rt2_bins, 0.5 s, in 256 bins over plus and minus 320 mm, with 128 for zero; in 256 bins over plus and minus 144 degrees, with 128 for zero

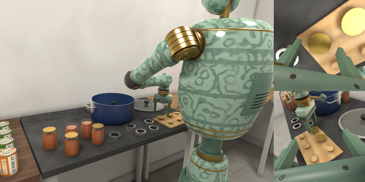R 325 -264 190, 34 89 -29, 93 -36 0, 90. L 366 -12 52, 1 0 -100, -68 -73 0, 70. Base. Camera -463 811 479, 78 -58 -25, -59 -81 6

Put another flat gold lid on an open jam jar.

0 128 128 128 128 128 128 46 128 128 119 128 128 128 92 128 128 128
